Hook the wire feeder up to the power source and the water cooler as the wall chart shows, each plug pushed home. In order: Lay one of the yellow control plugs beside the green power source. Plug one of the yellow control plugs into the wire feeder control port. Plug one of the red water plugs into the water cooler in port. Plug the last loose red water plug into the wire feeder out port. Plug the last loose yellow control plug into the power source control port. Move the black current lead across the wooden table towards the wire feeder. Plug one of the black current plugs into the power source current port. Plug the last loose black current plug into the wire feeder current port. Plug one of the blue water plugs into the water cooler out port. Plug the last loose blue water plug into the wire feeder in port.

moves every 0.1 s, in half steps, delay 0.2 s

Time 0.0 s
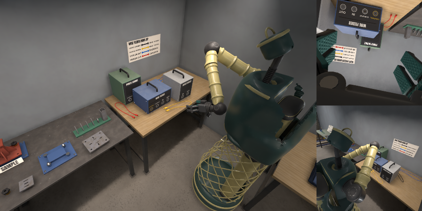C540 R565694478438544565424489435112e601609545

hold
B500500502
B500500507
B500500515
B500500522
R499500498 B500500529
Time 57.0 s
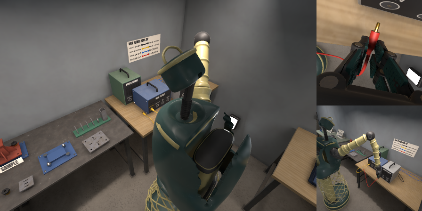C540 R580757586494598521580492559015e572590534

R484526529
R488508508
hold
R495492491500500500500
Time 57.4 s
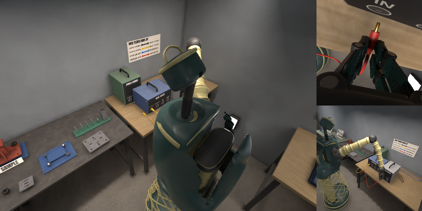C540 R583765596491599510575501566015e562601541

hold
hold
hold
R498498501
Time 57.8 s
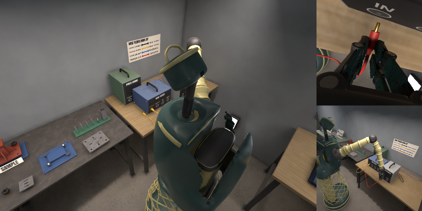C540 R582765596491599510575500566015e562600540

R497498503
R496498506499500498500
R495498504
R492496503
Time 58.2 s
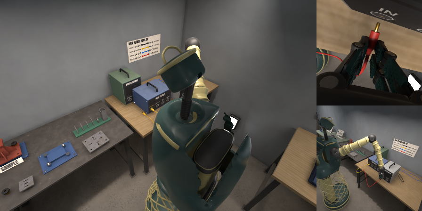C540 R580764595491599510575500566015e561600541

R491494503
R491494503
R491496503
R493498504
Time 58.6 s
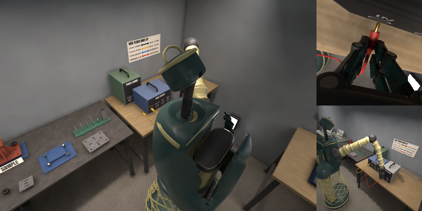C540 R579764597492599510575500566015e558601541

R493500509
R489500512
R488500515503500501500
R485498518
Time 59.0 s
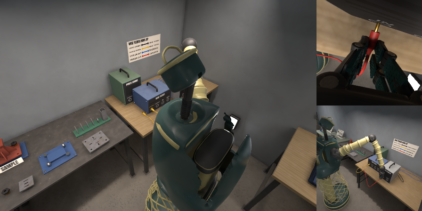C540 R578764597492599509575500566015e556601541

R484498520
R498500501500500500500 B500500500
R498500501503500501500
hold
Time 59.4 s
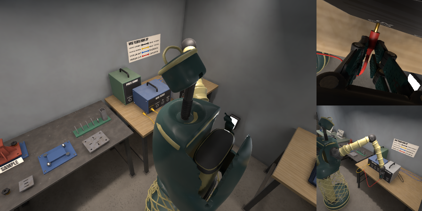C540 R578764597492599508575500566015e554602541

hold
hold
R498496501
R496496501
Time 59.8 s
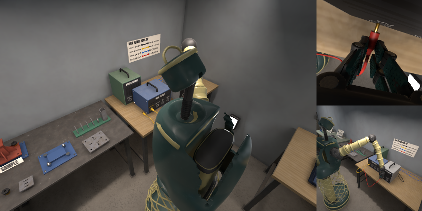C540 R578764597492599509575500566015e555602541

R496496501503500501500
R497496503
R497496503
hold
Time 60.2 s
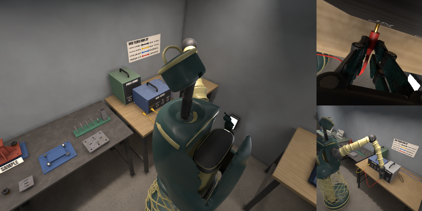C540 R578764597492599509575500566015e555602541

R495496504
hold
R497498503
R495498504
R495496504
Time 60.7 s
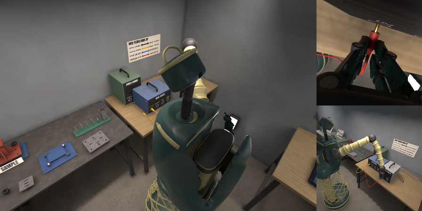C540 R578764597492599509575500566015e555602541

hold
R495494504
hold
R498496505
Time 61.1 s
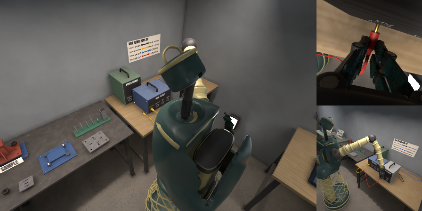C540 R578764597492599509575500566015e555602541

R498496507
hold
R496500506
hold
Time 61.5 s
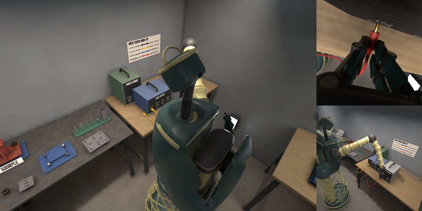C540 R579764598492599509575500566015e555602541

R495500504
R494500502
R492500501
R492498501
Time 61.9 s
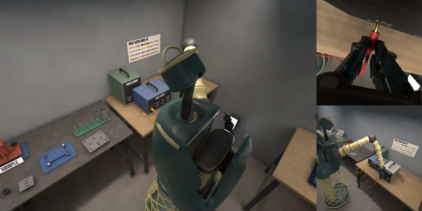C540 R579765598492599510575500566015e556602541

R492496501
R492494501
R492492501
hold
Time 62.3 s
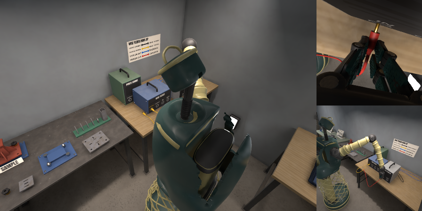C540 R578765597492599510576500565015e555602541

R495492504
R495492504503498501500
R498492505
R498494507
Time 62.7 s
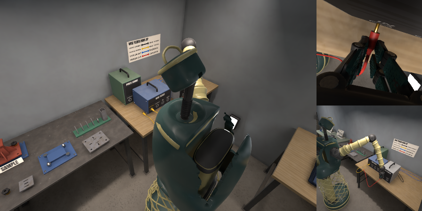C540 R578764597492599509575500566015e554602541

R498496507
R501496508
R501498508
R499500509
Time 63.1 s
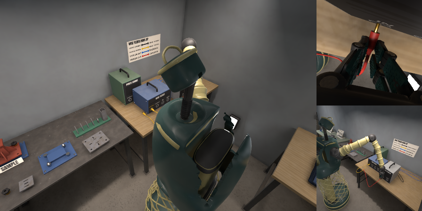C540 R578764597492599509575500566015e555601541

R498502507
R498504505
R495504504
R495504504
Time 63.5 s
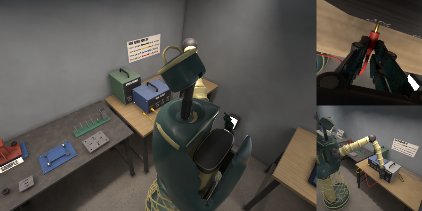C540 R579764598492599510575500566015e556602541

R494502502
hold
R492500501
hold
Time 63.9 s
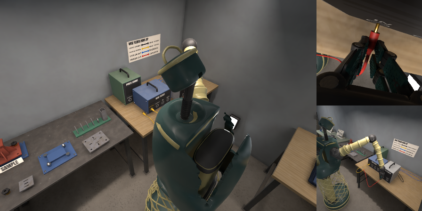C540 R579765598492599510575500566015e556602542

R495496504
R497494503
R497494503
R495496504
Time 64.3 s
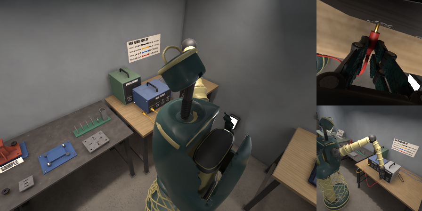C540 R579765598492599510575500566015e555603542

hold
R493496504
R494496506
R494496506500498500500
R493496504
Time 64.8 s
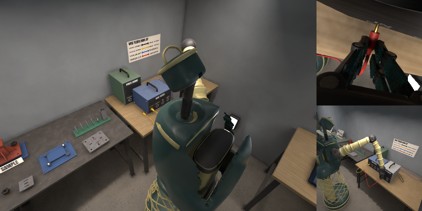C540 R578766598492599510575500566015e554603542

R492496507
R492496507502500499500
R492498507
R490498508500500500500
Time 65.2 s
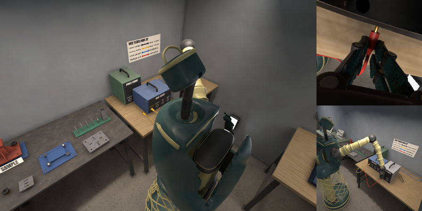C540 R578765599492599509575500566015e552604542

R491498510
hold
R491498510
R489498512500500500500
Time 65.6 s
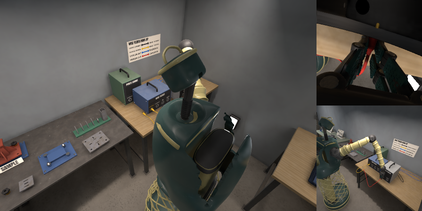C540 R577765599493599508575500566015e550605542

R487498513500498500500
hold
R487500511
R487500511500498500500
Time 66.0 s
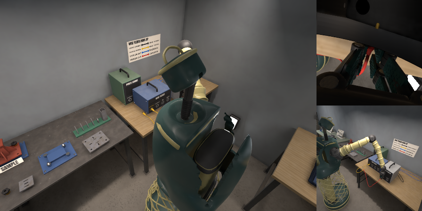C540 R577765600494600507575500566015e547606542

hold
R487500511500500500500
R487500511
hold
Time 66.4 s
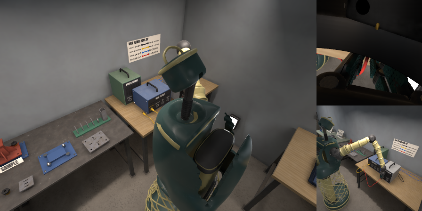C540 R577765600495600506574500567015e545606542

R487498511
R487498511
R487500511500500500500
R487500511500500500500
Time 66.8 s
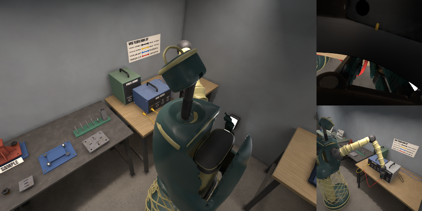C540 R577765600493600507575501566015e547606542

R489498510501500502500
R487498511502500506500
R487498511502500506500
R485498512504500505500
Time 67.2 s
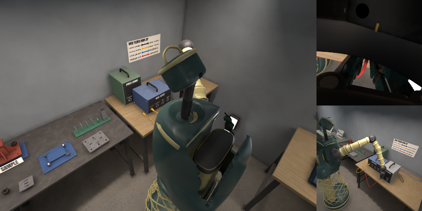C540 R576765601491599507575502566015e550605543

R498500501500500500500
hold
hold
hold
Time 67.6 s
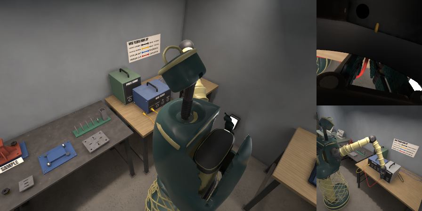C540 R576765601490599506575504566015e550605543

hold
R497500499
R497500497
R499500496
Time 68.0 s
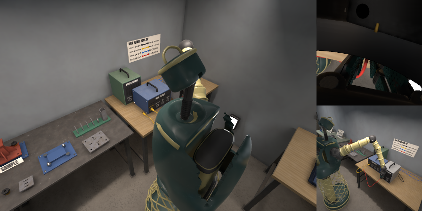C540 R576765601490599506575504566015e550605543

hold
hold
R499500496500500500517
hold
hold
